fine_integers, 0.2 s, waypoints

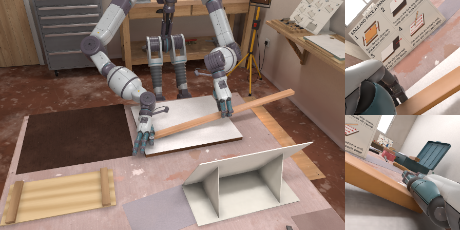R 819 -352 726, 43 -11 -89, 79 -44 43, 33, tips 67 130 91, 37 177 119, 6 189 125. L 796 41 866, 4 16 -99, -100 1 -4, 28, tips 22 -32 153, 30 -81 154, 6 -81 154. Base. Camera 1864 -547 1678, -78 24 -57, 28 96 2
81915,-35188,72589,23756,14368,4593,3289,6725,12993,9087,3743,17697,11937,649,18947,12549,79591,4089,86593,-21154,21227,1364,2796,2173,-3240,15294,3009,-8071,15425,623,-8081,15420,0,0,0

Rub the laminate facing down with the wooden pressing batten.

81542,-29762,69833,23054,14235,4356,3411,7000,12887,9186,3728,17712,11962,639,18881,12605,79739,9170,86452,-21246,21199,1415,1304,2777,-6049,14383,2910,-6351,14919,639,-7092,15040,0,0,0
